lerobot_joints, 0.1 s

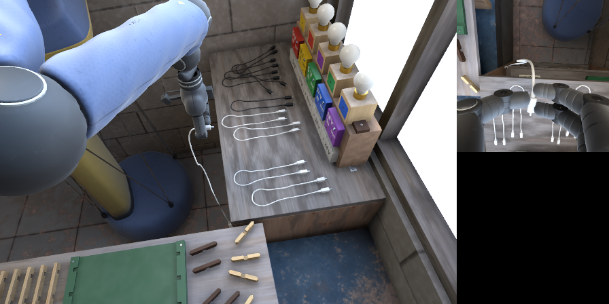R joints 83 85 -109 140 -73 -20 67, 373 -451 1003, 0 0 -100, 26 97 0, 4, tips 0 -15 159, 15 9 159, -15 13 160. Torso joints 906. Camera 297 -1047 1683, 14 57 -81, 93 -36 -10
{"j1.pos": 83.0, "j2.pos": 84.8, "j3.pos": -109.1, "j4.pos": 140.0, "j5.pos": -73.2, "j6.pos": -20.3, "j7.pos": 67.3, "grip.pos": 2, "thumb_x.pos": 0.0, "thumb_y.pos": -15.2, "thumb_z.pos": 158.6, "index_x.pos": 15.2, "index_y.pos": 9.4, "index_z.pos": 159.4, "middle_x.pos": -15.2, "middle_y.pos": 12.8, "middle_z.pos": 159.6, "t1.pos": 905.6}

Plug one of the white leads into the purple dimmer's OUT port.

{"j1.pos": 83.2, "j2.pos": 84.7, "j3.pos": -108.9, "j4.pos": 140.0, "j5.pos": -73.7, "j6.pos": -20.0, "j7.pos": 67.6, "grip.pos": 0, "thumb_x.pos": 0.0, "thumb_y.pos": 1.7, "thumb_z.pos": 146.8, "index_x.pos": 15.2, "index_y.pos": -4.6, "index_z.pos": 151.4, "middle_x.pos": -15.2, "middle_y.pos": -2.1, "middle_z.pos": 151.1, "t1.pos": 905.6}
